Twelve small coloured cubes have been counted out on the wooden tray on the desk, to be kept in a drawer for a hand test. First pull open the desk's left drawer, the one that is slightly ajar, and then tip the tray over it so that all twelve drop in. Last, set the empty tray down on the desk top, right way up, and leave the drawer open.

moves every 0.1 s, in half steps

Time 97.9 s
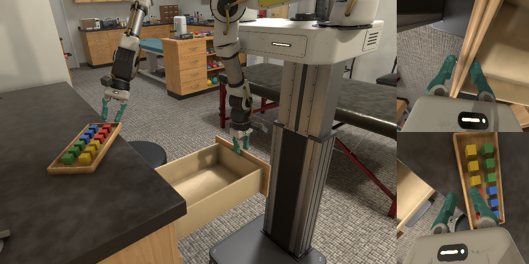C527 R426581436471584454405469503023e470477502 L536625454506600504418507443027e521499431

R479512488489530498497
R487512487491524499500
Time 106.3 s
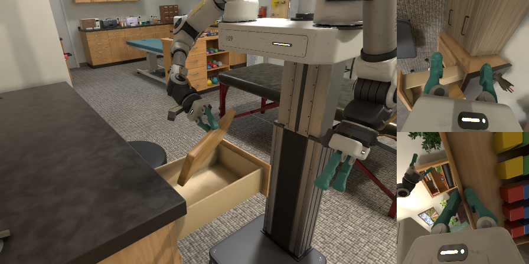C527 R509586420555549433463587533007e490524524 L558582345459586472429450451071e557463358

R494500494476500465500
R494500494477500463500
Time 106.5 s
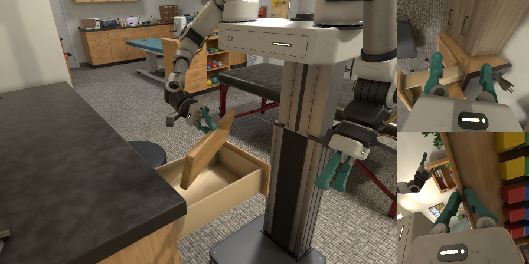C527 R508586419561536429474593525006e496531523 L558582345459586472429450451071e557463358

R494500494481500465500
R495502497480500467500
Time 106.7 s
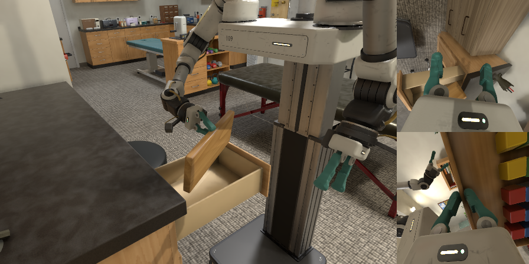C527 R507587418564524427485597519006e499535521 L558582345459586472429450451071e557463358

R494500499482500471500
R495498501483500474500
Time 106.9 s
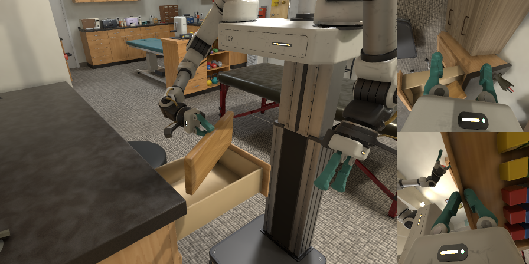C527 R507587418566513426495599513006e502539518 L558582345459586472429450451071e557463358

R495498501485500477500e506520474
R496498502490500485500
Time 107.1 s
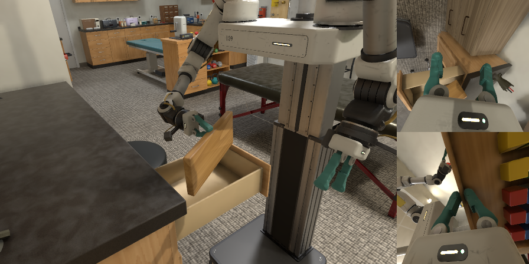C527 R506587418567505426502600508006e503541516 L558582345459586472429450451071e557463358

Re476488490
R502498501499500497500e454470496
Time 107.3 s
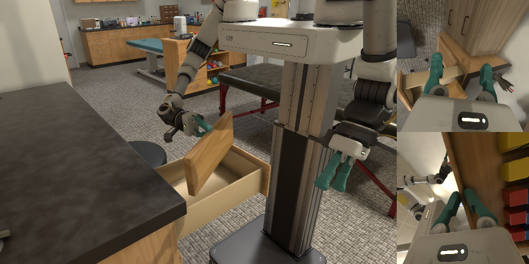C527 R506587418567503426504600507006e502541515 L558582345459586472429450451071e557463358

R502498501501500498500e441460493
R501498503e443460490
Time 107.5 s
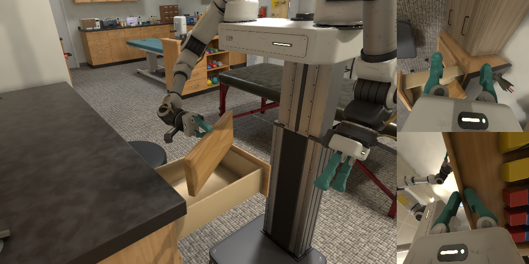C527 R506587418567503426504600507006e496538514 L558583345459586472429450451071e557463358

R500496504499500495500e463476485
R497498505494500487500e496506484
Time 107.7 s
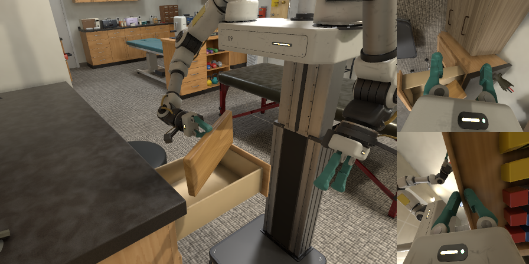C527 R505587418567501426506600507006e492534513 L558582345459586472429450451071e557463358

R494496506488498481500
R494496506485498477500
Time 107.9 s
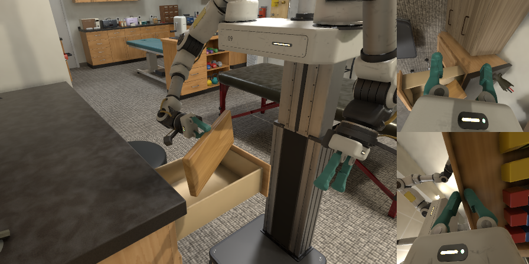C527 R505587419567493426513599503006e493537511 L558582345459586472429450451071e557463358

R494496506487500478500
R495498504490500482500
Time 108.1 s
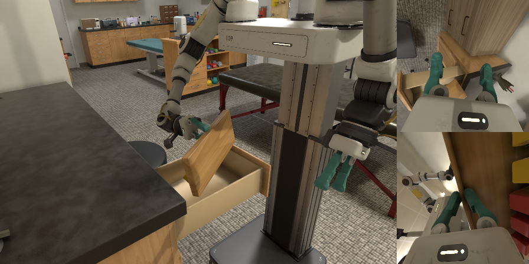C527 R504586419566485427520598499006e495539509 L558582345459586472429450451071e557463358

R498498503493500489500
hold
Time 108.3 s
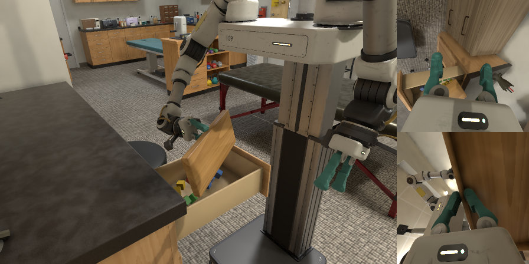C527 R504587419566481427524597497006e496540507 L558582345459586472429450451071e557463358

hold
hold
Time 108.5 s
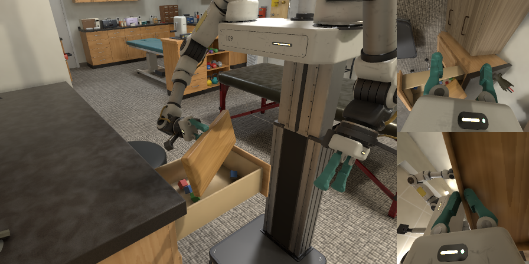C527 R504586419566481427524597497006e496541507 L558582345459586472429450451071e557463358

hold
hold
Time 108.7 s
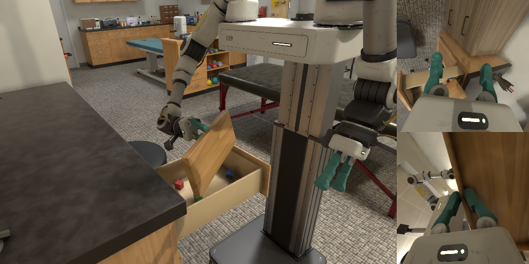C527 R504587419566481427524597497006e496541507 L558582345459586472429450451071e557463358

hold
hold
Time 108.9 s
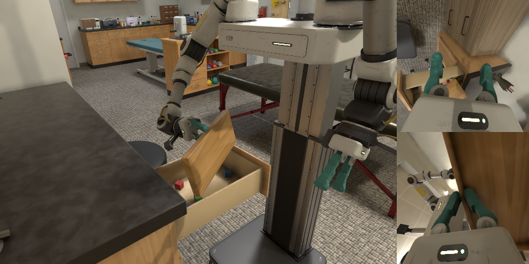C527 R504587419566481427524597497006e496541507 L558582345459586472429450451071e557463358

hold
hold
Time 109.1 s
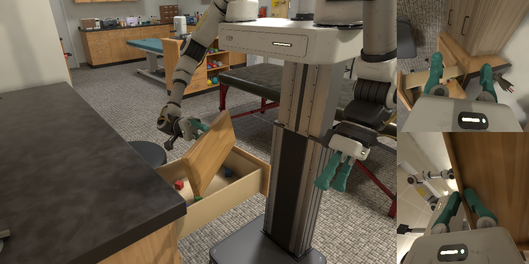C527 R504587419566481427524597497006e496541507 L558582345459586472429450451071e557463358

R503490506503498506500
R506480510510496515500e495480536
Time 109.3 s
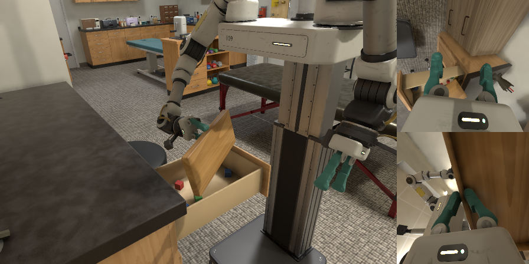C527 R504586420567484427521598498006e495540507 L558582345459586472429450451071e557463358

R507470516515494525500e497470556
R507464520518492532500e503466562
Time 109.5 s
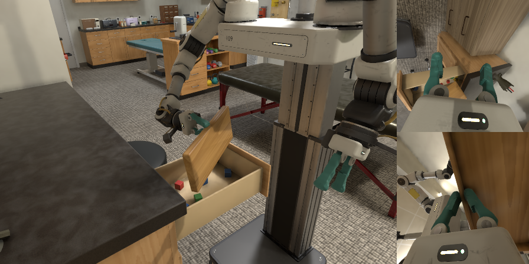C527 R504583421569495428512599504006e495537513 L558583345459586472429450451071e557463358

R507462523520492537500e497458561
R506462522520492537500e486446552
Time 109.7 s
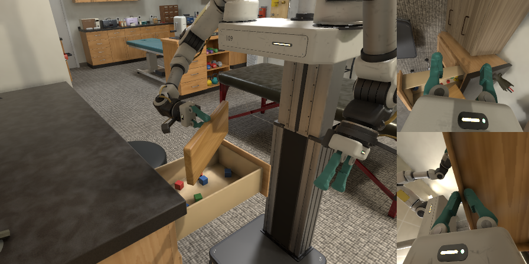C527 R505580423571509430499599511006e495533519 L558582345459586472429450451071e557463358

R502464520520492537500
R495466516517492538500
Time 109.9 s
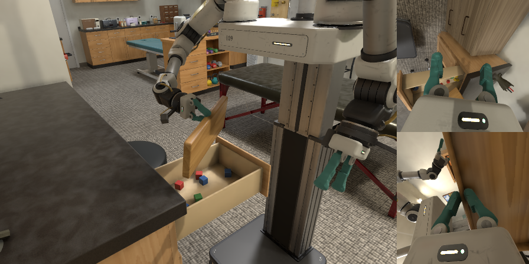C527 R505576425571523433486597518006e492527523 L558582345459586472429450451071e557463358

R489472514514492539500
R484478511512492539500
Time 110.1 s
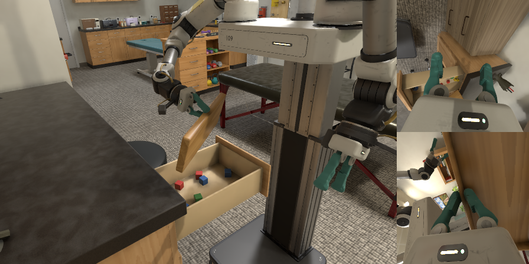C527 R503574426569535436473594522006e489521525 L558582345459586472429450451071e557463358

R476482509511494541500
R471486506508494542500
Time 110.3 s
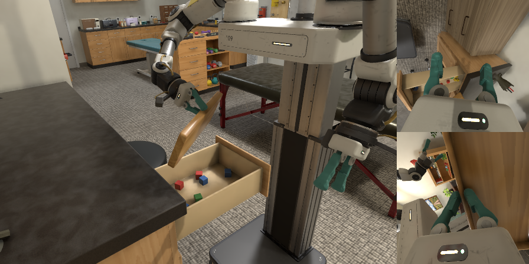C527 R501573427564546439460588524006e486514526 L558582345459586472429450451071e557463358

R467488504505494542500
R463490504505494542500
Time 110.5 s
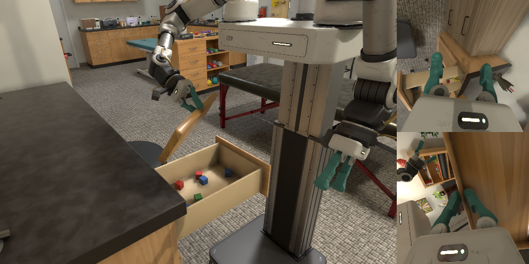C527 R498572427558556441447581524006e483509526 L558582345459586471429450451071e557463358

R461490503505494542500
R461490503505494542500
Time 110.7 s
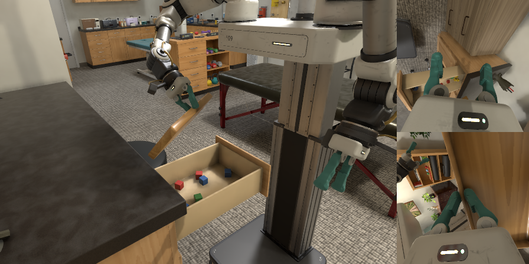C527 R493571427551565443435572525006e481503525 L558582345459586471429450451071e557463358

R457492502505492542500
R450494503505492542500
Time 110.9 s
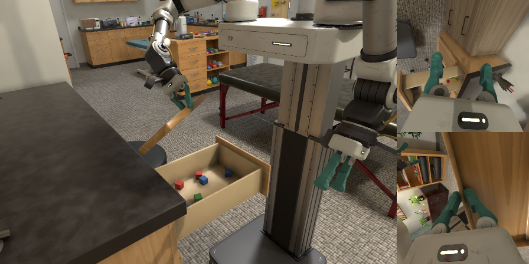C527 R489571427543572445425562524006e479498524 L558582345459586471429450451071e557463358

R440498504505492542500
R430504505507492544500
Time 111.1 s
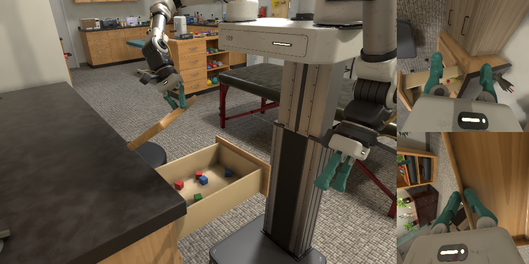C527 R483571427534578447417551523006e477492522 L558582345459586471429450451071e557463358

R414512505508492542500
R397520504509492540500
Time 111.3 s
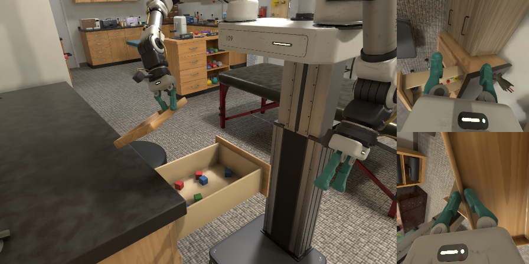C527 R477572427526582450411541521006e476489520 L558582345459586471429450451071e557463358

R385528506509492536500
R380532506511492532500
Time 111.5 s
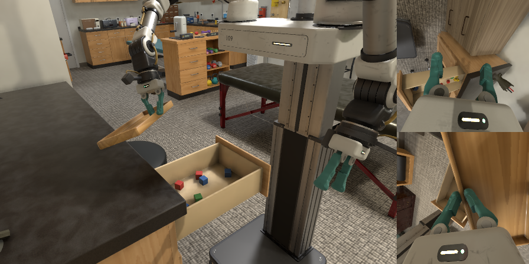C527 R463575428516587454406527519006e474488516 L558582345459586472429450451071e557463358

R378534507510494529500
R376536506510494529500
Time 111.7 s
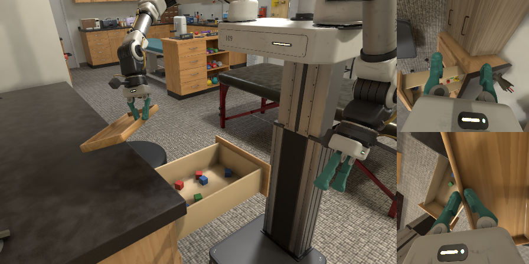C527 R451579428509590457403518518006e472490513 L558582345459586472429450451071e557463358

R377536508510492529500
R375536507512492530500
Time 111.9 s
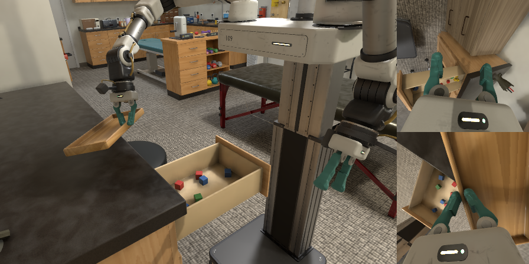C527 R439583428502592460401509515006e471493508 L558582345459586472429450451071e557463358

R378534507510494529500
R383534505510494529500
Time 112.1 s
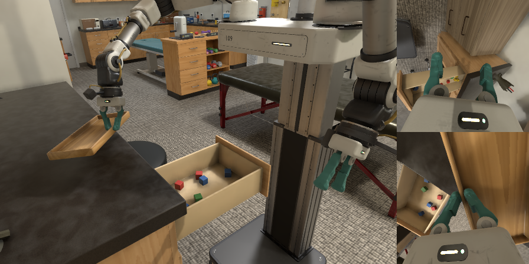C527 R427586428495593463401500512006e470497503 L558582345459586471429450451071e557463358

R399538505508494526500
R421546504507496523500
